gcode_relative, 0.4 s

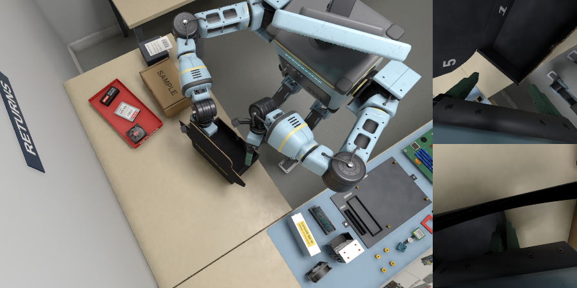R 527 -145 867, 10 -1 -99, 3 -100 2, 9. L 453 69 954, 30 24 -92, -87 -33 -37, 108. Base. Camera 792 227 1958, -24 -26 -94, -73 68 0

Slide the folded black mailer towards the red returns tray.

T1 G91 G1 X0.0 Y0.0 Z0.0 A0.0 B0.0 C0.0 S0.5
M100 (base) 22.1 -50.2 4.8
